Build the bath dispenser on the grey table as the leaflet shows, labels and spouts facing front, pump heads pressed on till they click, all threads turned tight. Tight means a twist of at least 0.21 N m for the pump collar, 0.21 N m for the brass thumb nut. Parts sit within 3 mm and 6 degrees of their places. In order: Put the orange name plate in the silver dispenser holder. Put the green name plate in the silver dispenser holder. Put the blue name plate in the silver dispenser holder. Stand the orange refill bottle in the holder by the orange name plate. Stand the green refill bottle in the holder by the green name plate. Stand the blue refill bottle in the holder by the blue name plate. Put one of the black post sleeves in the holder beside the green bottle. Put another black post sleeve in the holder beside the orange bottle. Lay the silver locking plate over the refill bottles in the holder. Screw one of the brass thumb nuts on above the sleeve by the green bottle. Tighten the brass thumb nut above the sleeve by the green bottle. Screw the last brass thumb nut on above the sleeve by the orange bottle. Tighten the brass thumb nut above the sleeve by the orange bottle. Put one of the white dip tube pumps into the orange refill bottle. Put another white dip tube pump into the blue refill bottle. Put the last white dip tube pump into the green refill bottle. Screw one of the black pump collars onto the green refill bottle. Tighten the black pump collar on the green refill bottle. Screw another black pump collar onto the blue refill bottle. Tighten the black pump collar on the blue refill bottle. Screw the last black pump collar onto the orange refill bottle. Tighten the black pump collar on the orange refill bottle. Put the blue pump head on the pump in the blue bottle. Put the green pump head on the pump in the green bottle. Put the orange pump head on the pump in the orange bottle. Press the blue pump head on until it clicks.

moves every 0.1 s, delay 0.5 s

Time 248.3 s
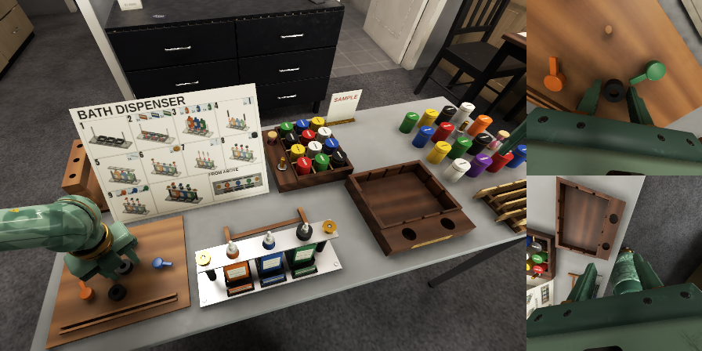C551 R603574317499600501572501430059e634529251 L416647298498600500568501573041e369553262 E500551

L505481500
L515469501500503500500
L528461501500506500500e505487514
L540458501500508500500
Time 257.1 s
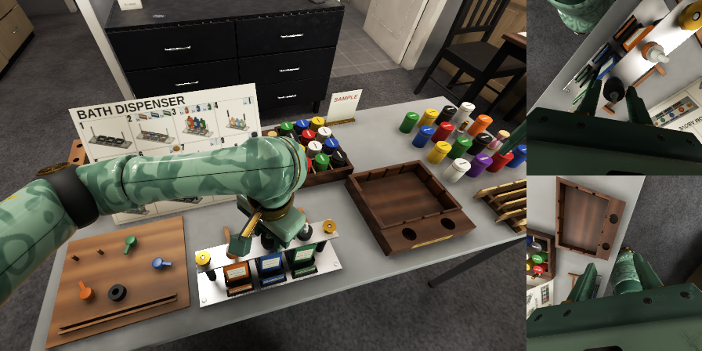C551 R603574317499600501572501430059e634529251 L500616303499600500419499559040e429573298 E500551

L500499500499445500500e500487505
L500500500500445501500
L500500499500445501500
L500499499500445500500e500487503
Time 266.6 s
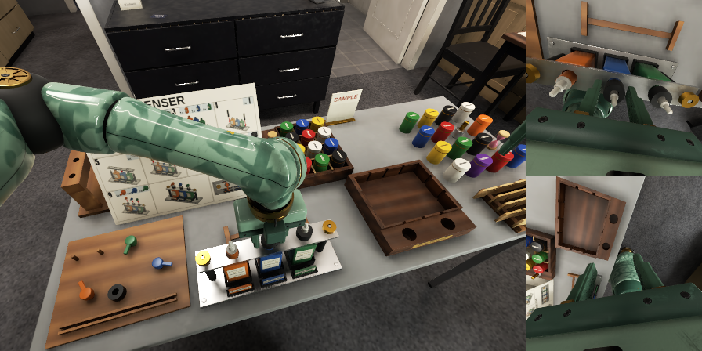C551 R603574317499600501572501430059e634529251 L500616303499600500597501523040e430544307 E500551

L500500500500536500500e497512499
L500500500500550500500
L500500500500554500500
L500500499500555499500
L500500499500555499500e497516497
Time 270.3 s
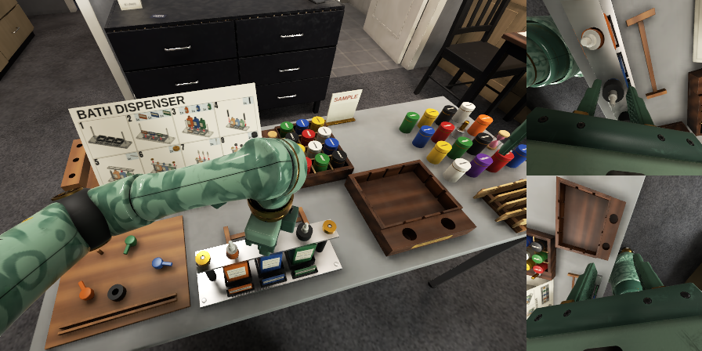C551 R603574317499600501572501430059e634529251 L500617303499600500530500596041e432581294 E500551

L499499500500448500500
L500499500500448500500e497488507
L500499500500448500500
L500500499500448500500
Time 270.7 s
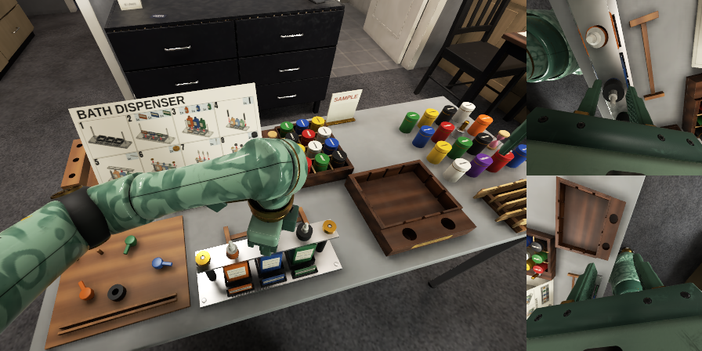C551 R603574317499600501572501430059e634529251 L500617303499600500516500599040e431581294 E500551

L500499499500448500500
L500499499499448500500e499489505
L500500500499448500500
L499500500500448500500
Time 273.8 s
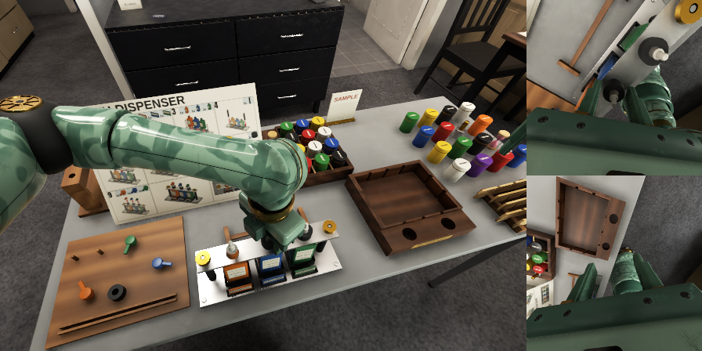C551 R603574317499600501572501430059e634529251 L500617303499600500568501427040e429552306 E500551

L500500500500514500500
L500500500500536500500e499512497
L500500500500551500500
L500500500501556499500
L500500500501556499500
L500500500501556499500e499515496
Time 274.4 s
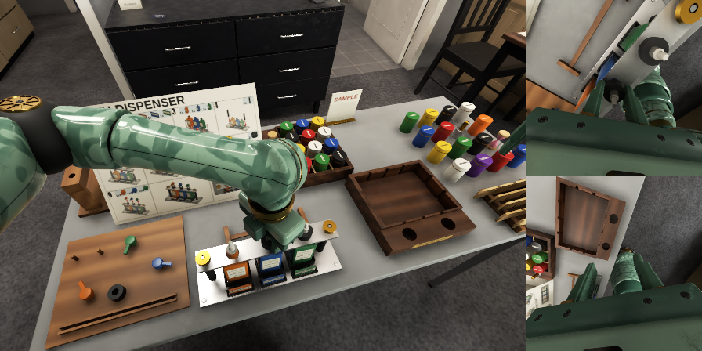C551 R603574317499600501572501430059e634529251 L500617303499600500568501427031e429552306 E500551

L500500500501556500500
L500500500501556500500
L500500500501556499500e500515495
L500499500500556499500
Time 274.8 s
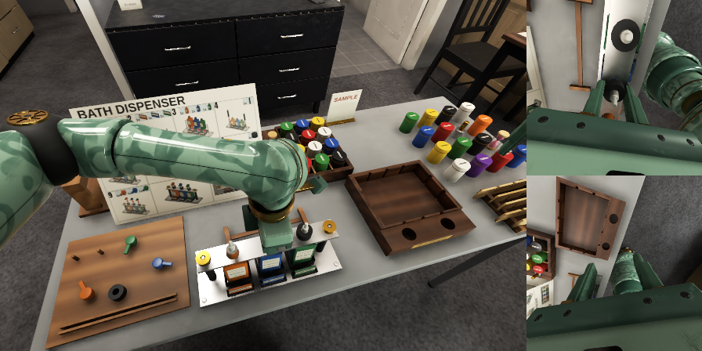C551 R603574317499600501572501430059e634529251 L500617303499600500511500401031e429557304 E500551

L500499500500556499500e500516494
L500500500501556499500
L500500500501556499500
L500500500501556499500e501515493
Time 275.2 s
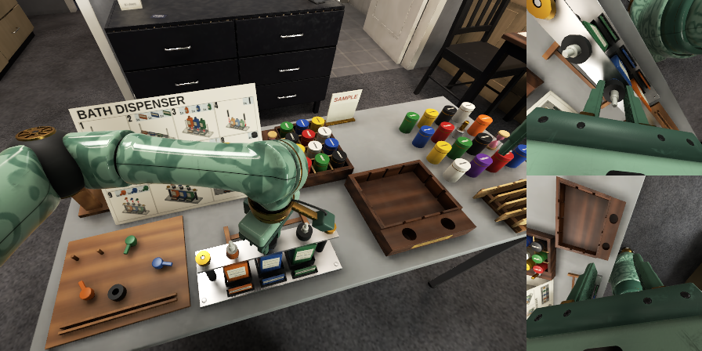C551 R603574317499600501572501430059e634529251 L500617303498600500435499424031e429562303 E500551

L501500500500556499500
L501499500500556499500
L500499499501550499500e502515493
L500499499501541499500
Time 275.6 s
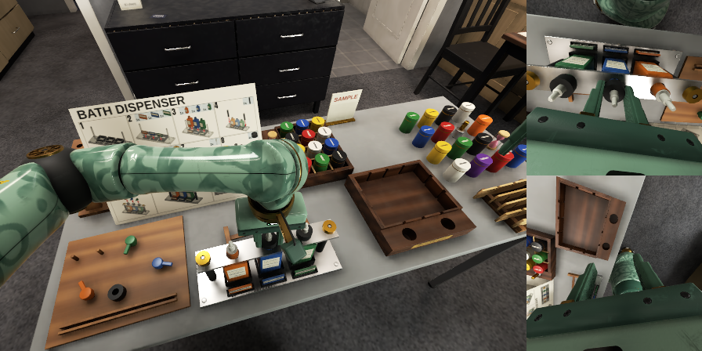C551 R603574317499600501572501430059e634529251 L500617303498600500400498496031e429568301 E500551

L501499500500527499500
L501499500500513500500
hold
hold
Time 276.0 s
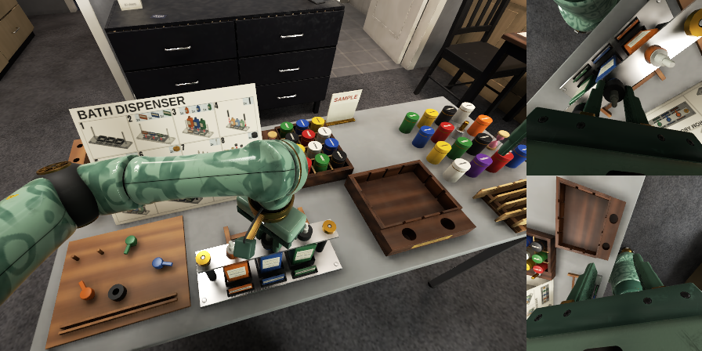C551 R603574317499600501572501430059e634529251 L500617303498600500428499570031e430573298 E500551

L499500499500501500511
hold
hold
L500499500
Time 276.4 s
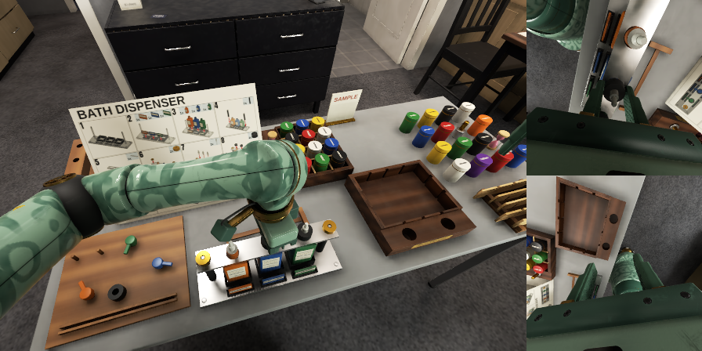C551 R603574317499600501572501430059e634529251 L500617303499600501462499592031e430577297 E500551

L500496500
L500484499500499500500
L496471498500494500500
L487465497500478500500
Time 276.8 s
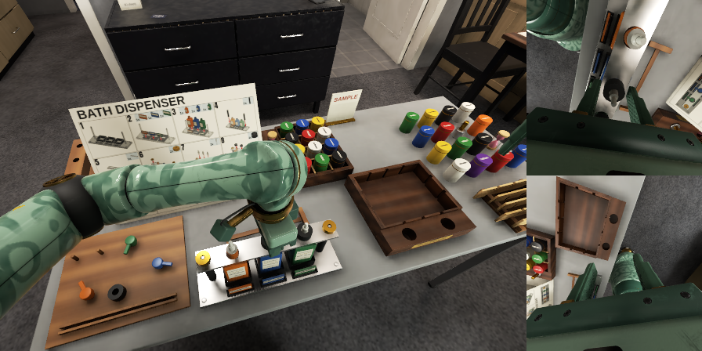C551 R603574317499600501572501430059e634529251 L500617303499600501462499593042e430577297 E500551

L478468495499461500500
L472478494499451500500e471466506
L471488493499448500500e470474500
L470495493499447501500e469478497
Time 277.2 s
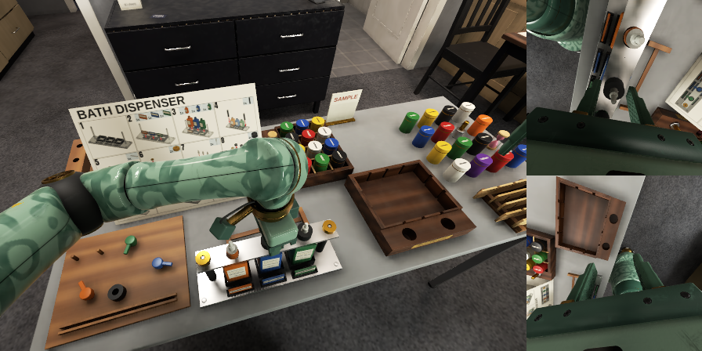C551 R603574317499600501572501430059e634529251 L500615303499600501462499593042e430575298 E500551

L470498493499446501500e469480495
L470501493499446500500e469483492
L470503494500447500500e469485490
L470504494500447501500e470487488
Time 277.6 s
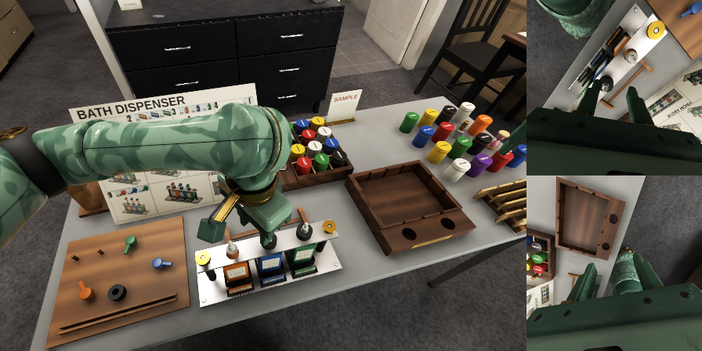C551 R603574317499600501572501430059e634529251 L492602301499600501424499565042e421559302 E500551

L470505493499447501500
L471507493499447500500
L471508493500447500500
L470509494500447500500
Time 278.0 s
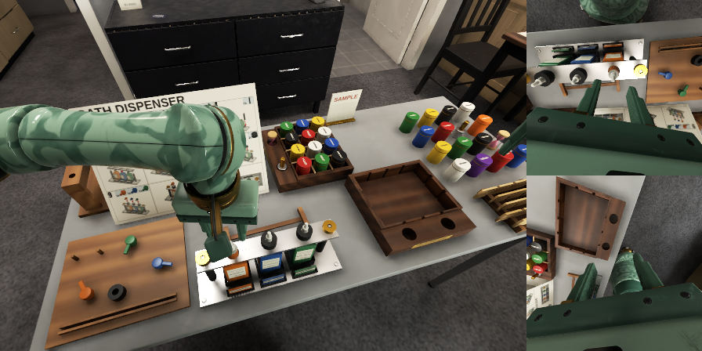C551 R603574317499600501572501430059e634529251 L480601298500600501400500493042e408551300 E500551

L470509494500447500500
L471510493499447500500
L471511493499447501500
L471513494499447501500
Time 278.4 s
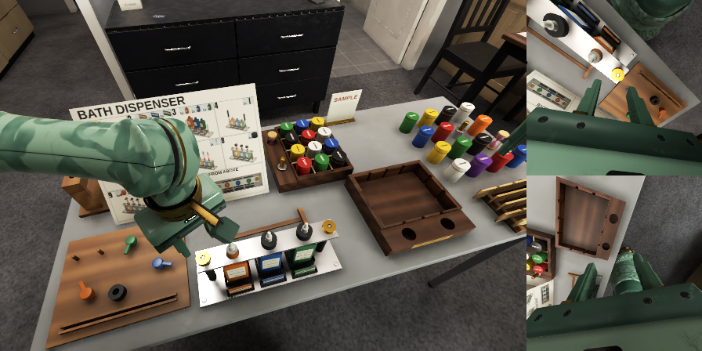C551 R603574317499600501572501430059e634529251 L467604295499600501434500425042e396547294 E500551

L471513494500447500500
L471514494500448500500
L470515493500448500500
L470517493500447500500
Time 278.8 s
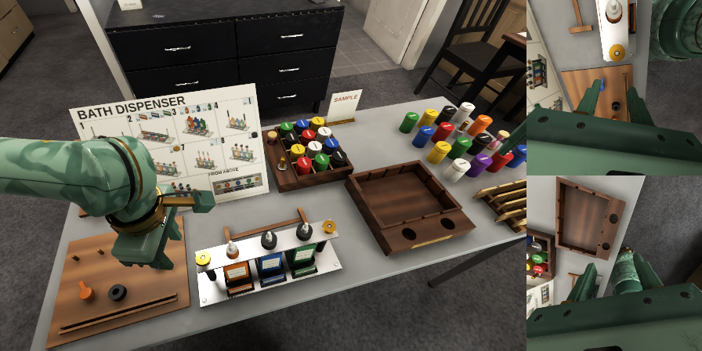C551 R603574317499600501572501430059e634529251 L455608293500600501505501400042e384545285 E500551

L471518494500447500500
L471520494500447501500
L471522494500447500500
L471525494500448500500
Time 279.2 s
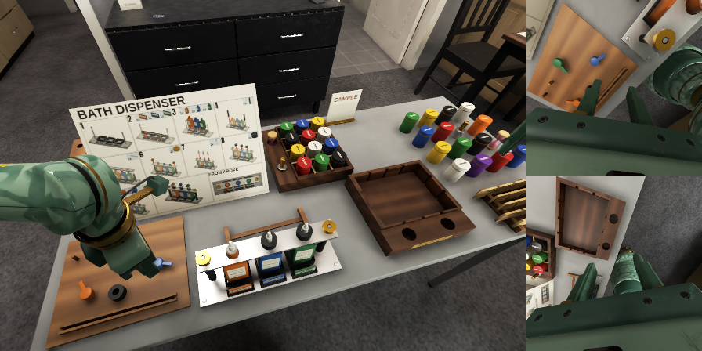C551 R603574317499600501572501430059e634529251 L443613290499600501573501432042e374545274 E500551

L473528494500451500500
L479530495500462500500
L486528497500475500500
L493517499500488500500
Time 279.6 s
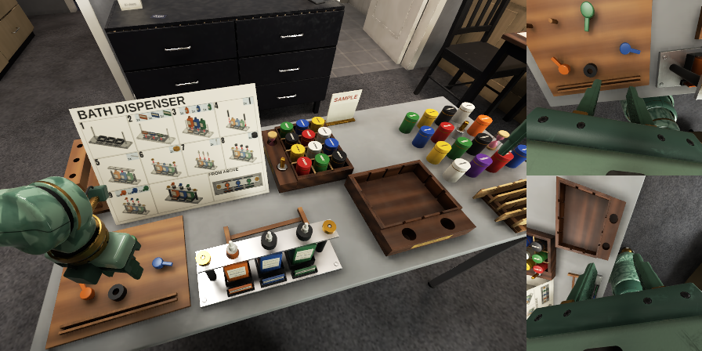C551 R603574317499600501572501430059e634529251 L430621287498600500600502503042e367547260 E500551

hold
hold
L500501499
L500509499
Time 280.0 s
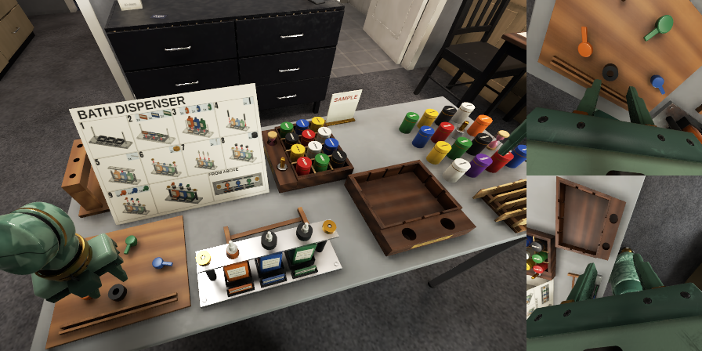C551 R603574317499600501572501430059e634529251 L419633284498600500576501565042e364549251 E500551

L500518500
L500521500
L500518500
L500510500
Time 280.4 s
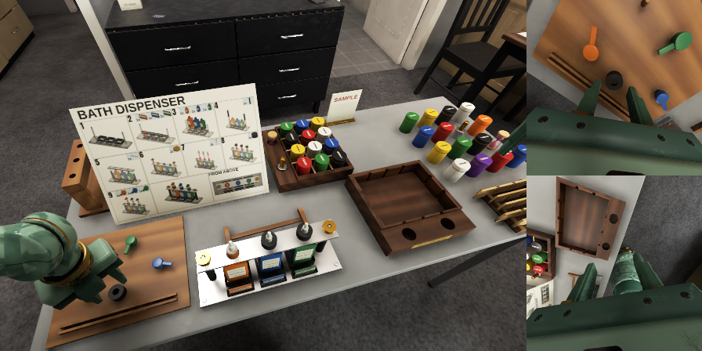C551 R603574317499600501572501430059e634529251 L418638284498600500568501573042e364550250 E500551

hold
L500500499
hold
L500500500500500500478
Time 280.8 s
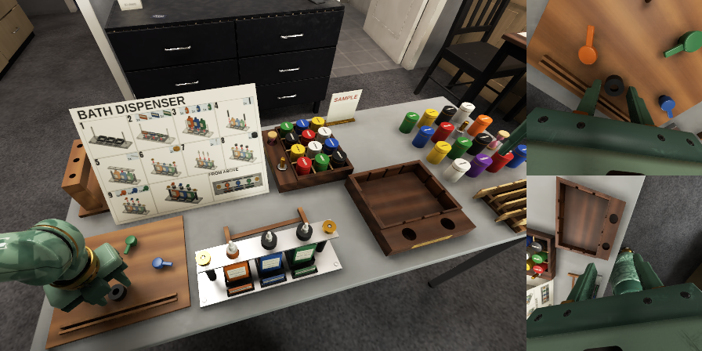C551 R603574317499600501572501430059e634529251 L417644284498600499568502573042e365553252 E500551

hold
hold
hold
L501497500
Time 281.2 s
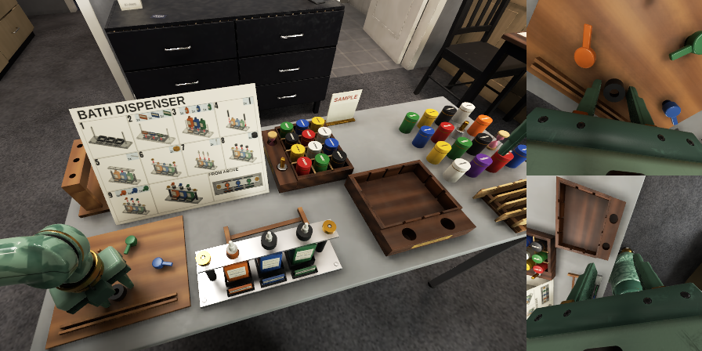C551 R603574317499600501572501430059e634529251 L417647284498600500568501573042e365554253 E500551

L504485500500501500500
L509471501500502500500
L522460504500505500500
L536455507500509500500e509492527
L547455508499511500500
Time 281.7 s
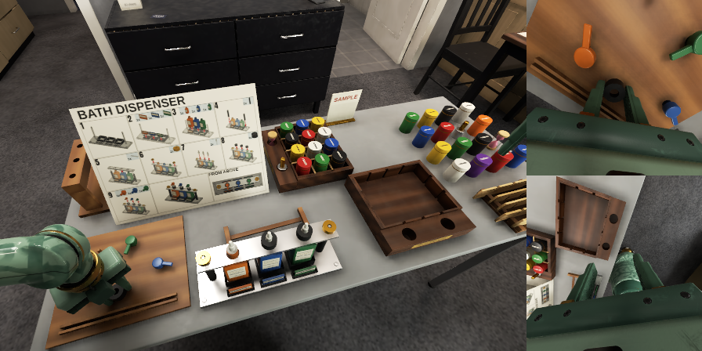C551 R603574317499600501572501430059e634529251 L417647284498600499568502573031e366554253 E500551

L551457509499513500500
L554460509500513500500
L556463510500514500500
L557466510499514500500
